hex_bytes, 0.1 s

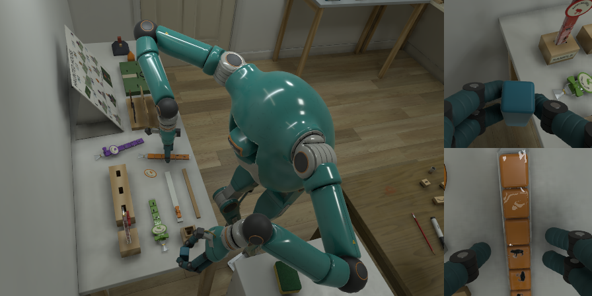R -96 1012 874, 0 100 1, -7 -1 100, 47, tips 0 -33 145, 12 32 146, -12 29 146. L 1 868 397, -70 72 2, 3 0 100, 18, tips 0 17 145, 12 -17 146, -12 -17 146. Base. Camera 1040, 8 74 67, 99 -11 0

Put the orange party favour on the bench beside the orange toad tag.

8067FA7B0800800800A6F8008037F3800800800800800800800800800800800800FA5800800800800800800800800800800800800
